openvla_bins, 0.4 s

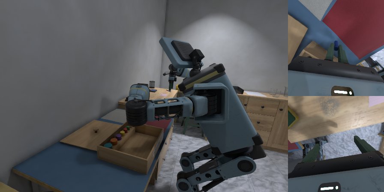R 271 -76 1439, -5 97 25, 34 -22 91, 110. L -21 155 968, -5 97 25, 98 1 19, 14. Base. Camera 462, 5 -97 -25

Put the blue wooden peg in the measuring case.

128 128 128 128 128 128 255 126 86 111 129 134 128 18 128 128 128
